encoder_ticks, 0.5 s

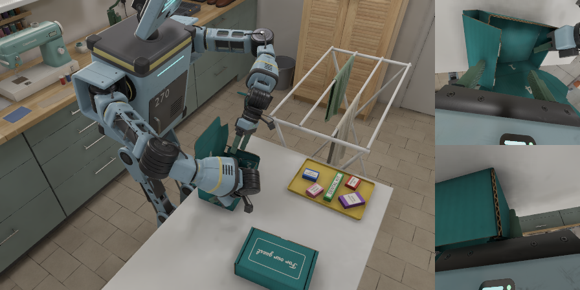R joints 95 27 -115 68 -59 95 36, 407 -221 28, -67 -1 -74, 1 -100 1, 9. L joints 105 22 -106 97 -69 50 62, 414 -29 126, -15 -49 -86, 0 -87 50, 85. Torso joints 497. Base. Camera 841 -916 998, -38 65 -66, 88 48 -4
3133,2352,735,2826,1374,3126,2453,9,3237,2301,846,3154,1263,2617,2756,85,497,0,0,2048

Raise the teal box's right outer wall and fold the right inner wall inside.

3119,2342,733,2806,1371,3120,2440,0,3180,2332,857,3146,1264,2581,2689,85,496,0,0,2048
